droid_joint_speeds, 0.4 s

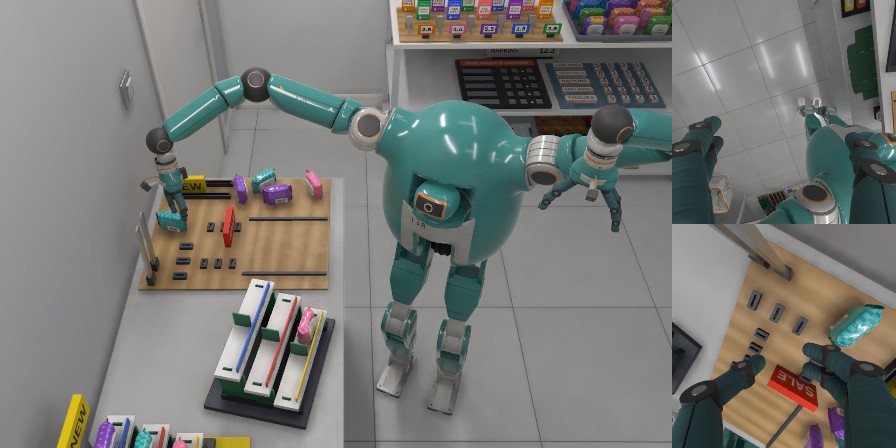R joints 61 109 -86 65 132 -71 90, 301 -703 166, 12 14 -98, -60 -78 -18, 39, tips 0 -28 145, 12 28 146, -12 27 146. L joints 169 90 -119 101 -45 115 -48, 279 323 522, 0 0 -100, 0 -100 0, 126, tips 0 75 145, 12 -74 147, -12 -74 147. Torso joints 486. Base. Camera 1383 233 1543, -63 -27 -73, -37 93 -1

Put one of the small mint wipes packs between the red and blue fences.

[-0.41, -0.05, -0.30, -0.40, 0.77, 0.41, 0.61, 0.69, 0.000, 0.000, 0.000, 0.000, 0.000, 0.000, 0.000, 0.000, 0.000, 0.00, 0.00, 0.00, 0.00, 0.00, 0.00, 0.00, 0.00, 0.000, 0.000, 0.000, 0.000, 0.000, 0.000, 0.000, 0.000, 0.000, 0.000, 0.000, 0.000, 0.000]
